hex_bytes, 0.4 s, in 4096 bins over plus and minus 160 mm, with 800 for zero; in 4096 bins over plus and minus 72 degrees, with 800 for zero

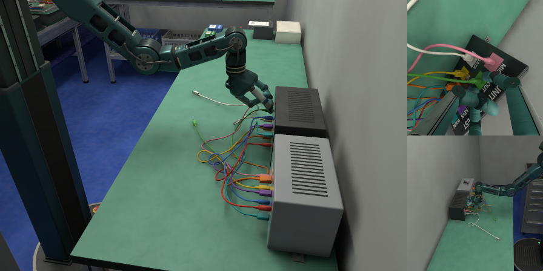R 194 532 950, 68 73 -10, 72 -69 -11, 34, tips 0 30 107, 20 12 153, -20 12 153. Base. Camera 1488, -1 56 83, 100 1 0

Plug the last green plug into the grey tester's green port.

80A7CA7837F5807806C848008008007F47F67FC800800800800800800
